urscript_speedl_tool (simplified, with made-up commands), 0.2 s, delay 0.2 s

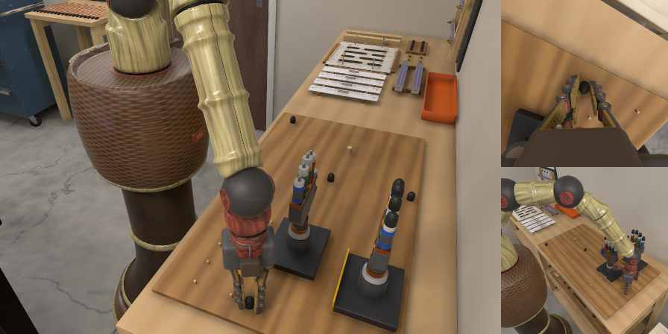R -5 660 466, 0 100 0, -100 0 -8, 18. Base. Camera 693, 0 58 81, 100 0 0

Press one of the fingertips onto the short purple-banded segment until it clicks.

speedl(in_tool([0.004, -0.004, -0.118, 0.00, 0.00, 0.00]), a=5)
rq_move(227)
set_base([0.000, 0.000, 0.00])
